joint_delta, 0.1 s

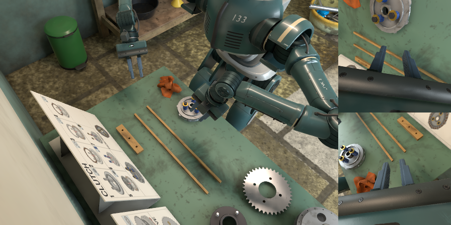R joints 67 70 -72 128 -91 43 -10, 417 -129 122, 33 69 -65, 90 -44 -1, 22. L joints 90 62 -88 134 -90 70 -100, 354 142 107, 13 -35 -93, -11 93 -36, 36. Torso joints 317. Base. Camera 788 506 889, -37 -45 -81, -77 64 0

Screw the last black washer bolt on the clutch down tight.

R500500500500499500501500 L470567523486522437675534 B500500500
